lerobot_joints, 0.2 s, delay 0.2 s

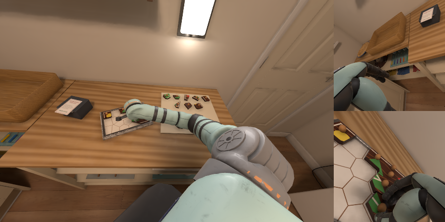R joints 38 39 -34 104 52 -114 110, 530 -233 41, 0 0 -100, 87 -50 0, 24, tips 13 21 104, 20 57 105, 5 58 105. L joints -51 93 72 125 111 -77 52, 375 417 302, 0 0 -100, -100 0 0, 81, tips 13 10 103, 18 -89 104, 3 -90 105. Torso joints 234. Base. Head -42 42. Camera 125 -55 578, 46 -50 -73, -67 -74 9
{"right_j1.pos": 37.9, "right_j2.pos": 38.6, "right_j3.pos": -34.2, "right_j4.pos": 104.3, "right_j5.pos": 51.6, "right_j6.pos": -114.4, "right_j7.pos": 110.3, "right_grip.pos": 30, "right_thumb_x.pos": 12.8, "right_thumb_y.pos": 20.7, "right_thumb_z.pos": 104.4, "right_index_x.pos": 20.1, "right_index_y.pos": 57.2, "right_index_z.pos": 105.1, "right_middle_x.pos": 5.0, "right_middle_y.pos": 57.9, "right_middle_z.pos": 105.2, "left_j1.pos": -50.9, "left_j2.pos": 92.9, "left_j3.pos": 72.3, "left_j4.pos": 124.8, "left_j5.pos": 110.8, "left_j6.pos": -76.5, "left_j7.pos": 51.6, "left_grip.pos": 100, "left_thumb_x.pos": 12.7, "left_thumb_y.pos": 10.4, "left_thumb_z.pos": 103.3, "left_index_x.pos": 17.8, "left_index_y.pos": -89.1, "left_index_z.pos": 104.3, "left_middle_x.pos": 3.5, "left_middle_y.pos": -89.5, "left_middle_z.pos": 105.2, "t1.pos": 233.8, "forward.pos": 0.0, "left.pos": 0.0, "turn_left.pos": 0.0, "pan.pos": -42.2, "tilt.pos": 41.6}

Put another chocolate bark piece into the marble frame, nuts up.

{"right_j1.pos": 38.1, "right_j2.pos": 41.4, "right_j3.pos": -30.3, "right_j4.pos": 109.2, "right_j5.pos": 58.7, "right_j6.pos": -121.4, "right_j7.pos": 112.4, "right_grip.pos": 30, "right_thumb_x.pos": 12.2, "right_thumb_y.pos": 20.0, "right_thumb_z.pos": 104.4, "right_index_x.pos": 20.1, "right_index_y.pos": 57.3, "right_index_z.pos": 105.1, "right_middle_x.pos": 5.8, "right_middle_y.pos": 57.4, "right_middle_z.pos": 105.1, "left_j1.pos": -50.9, "left_j2.pos": 92.9, "left_j3.pos": 72.3, "left_j4.pos": 124.9, "left_j5.pos": 110.8, "left_j6.pos": -76.5, "left_j7.pos": 51.7, "left_grip.pos": 100, "left_thumb_x.pos": 12.7, "left_thumb_y.pos": 10.4, "left_thumb_z.pos": 103.3, "left_index_x.pos": 17.8, "left_index_y.pos": -89.1, "left_index_z.pos": 104.3, "left_middle_x.pos": 3.5, "left_middle_y.pos": -89.5, "left_middle_z.pos": 105.2, "t1.pos": 234.0, "forward.pos": 0.1, "left.pos": 0.2, "turn_left.pos": 0.0, "pan.pos": -42.2, "tilt.pos": 41.6}
